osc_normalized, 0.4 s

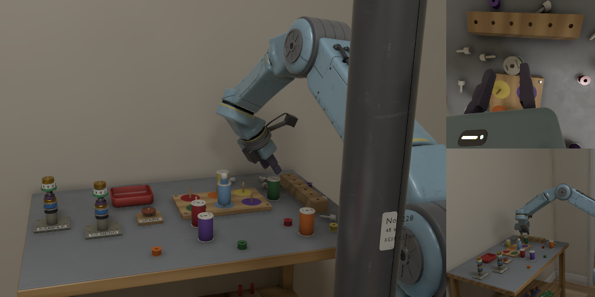R 725 -47 888, 14 -54 -83, -97 -25 1, 40. Base. Camera -416 412 1297, 92 -27 -28, -28 -96 0

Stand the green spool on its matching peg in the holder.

[0.006, -0.049, -0.020, 0.075, 0.011, 0.000, -0.10, 0.000, 0.000, 0.000]
